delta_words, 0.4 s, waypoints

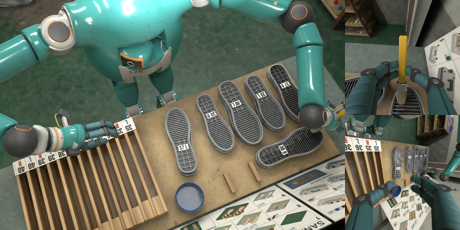R -198 811 265, 66 70 27, 64 -71 28, 36, tips 0 -27 146, 12 26 147, -12 26 147. L 540 984 387, 66 70 27, 39 -1 -92, 10, tips 0 13 145, 12 -14 146, -12 -13 146. Base. Camera 1118, -2 93 38, 100 2 0

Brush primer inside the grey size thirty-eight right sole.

R right 0 close 1t500500500i500500500m500500500 L left 51 up 25 near 40 tipaway 0 close 10t500477488i500517492m500517493 B500500500
